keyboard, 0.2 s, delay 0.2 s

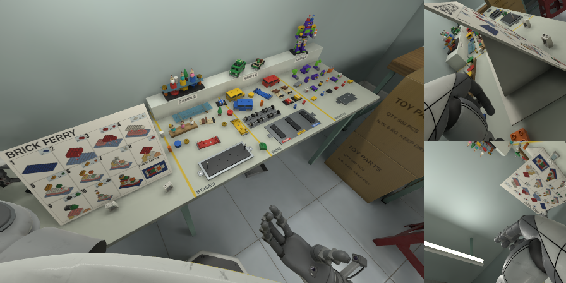R 167 367 74, -26 -95 18, -75 31 58, 104, tips 9 -10 133, 25 112 135, 7 113 135, -11 113 131. L -653 604 301, 0 100 1, -83 1 -56, 24, tips 15 -23 122, 17 -78 123, 7 -47 80, -11 -44 71. Base. Camera 701, 0 80 61, 100 0 0

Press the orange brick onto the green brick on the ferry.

L> f3 s1
